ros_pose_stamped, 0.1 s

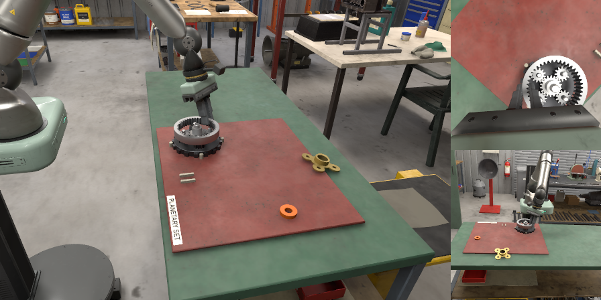R 570 -59 67, 21 -21 -96, -69 -73 1, 13. Camera 401 -926 525, 21 82 -54, 97 -23 4
pose: {position: {x: 0.5699, y: -0.0591, z: 0.0668}, orientation: {x: 0.919, y: -0.365, z: 0.138, w: 0.058}}
gripper: {position: 0.0130}

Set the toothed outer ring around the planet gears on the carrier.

pose: {position: {x: 0.5689, y: -0.0581, z: 0.0588}, orientation: {x: 0.919, y: -0.364, z: 0.136, w: 0.064}}
gripper: {position: 0.0003}
